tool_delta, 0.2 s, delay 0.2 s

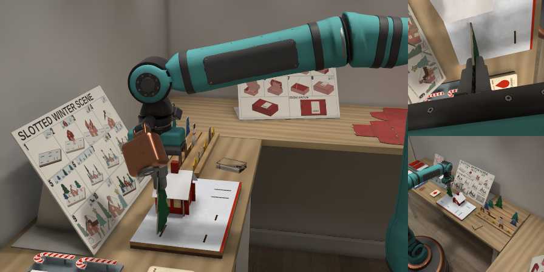R -94 412 871, 3 100 -1, 98 -3 -20, 2. Base. Camera 548, 0 33 94, 100 0 0

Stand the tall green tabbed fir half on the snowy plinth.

R501500507500500500498 B500500500
